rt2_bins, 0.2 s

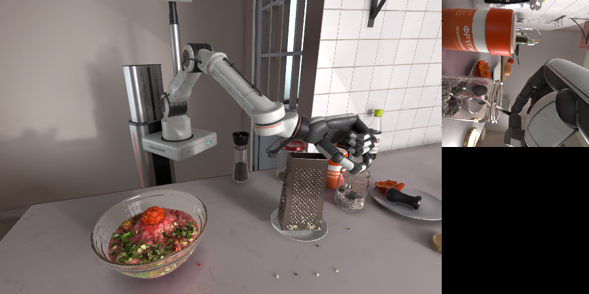R 933 -112 136, 85 -10 -52, 23 95 20, 0, tips 24 55 155, 26 76 157, 9 62 98, -14 58 87, -30 57 79. Camera 964 -768 408, -58 73 -35, 79 61 -3

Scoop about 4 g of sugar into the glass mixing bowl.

0 128 128 127 133 136 127 255 128 128 128 128 128 128 128 128 128 128 128 128 128 128 128
